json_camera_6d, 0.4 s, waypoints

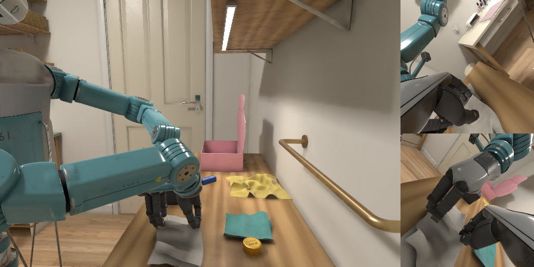R -17 219 592, 15 97 20, 12 -22 97, 0, tips 15 43 124, 22 51 126, 5 42 123. L -101 214 615, 14 98 13, 13 -15 98, 33, tips 15 -23 124, 21 -70 126, 4 -71 125. Base. Camera 378, 0 -98 -19
{"right": {"position": [-0.017, 0.219, 0.592], "rotation": [-0.981, 0.120, 0.153, 0.123, -0.223, 0.967], "gripper": 0.000, "thumb": [0.015, 0.043, 0.124], "index": [0.022, 0.051, 0.126], "middle": [0.005, 0.042, 0.123]}, "left": {"position": [-0.101, 0.214, 0.615], "rotation": [-0.982, 0.118, 0.149, 0.130, -0.151, 0.980], "gripper": 0.033, "thumb": [0.015, -0.023, 0.124], "index": [0.021, -0.070, 0.126], "middle": [0.004, -0.071, 0.125]}, "base": [0.000, 0.000, 0.000]}

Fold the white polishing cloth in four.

{"right": {"position": [-0.017, 0.227, 0.596], "rotation": [-0.981, 0.120, 0.154, 0.124, -0.224, 0.967], "gripper": 0.000, "thumb": [0.021, 0.079, 0.101], "index": [0.018, 0.023, 0.110], "middle": [0.005, 0.033, 0.117]}, "left": {"position": [-0.101, 0.229, 0.618], "rotation": [-0.982, 0.118, 0.149, 0.130, -0.151, 0.980], "gripper": 0.032, "thumb": [0.015, -0.023, 0.124], "index": [0.021, -0.070, 0.126], "middle": [0.004, -0.071, 0.125]}, "base": [0.000, 0.000, 0.000]}
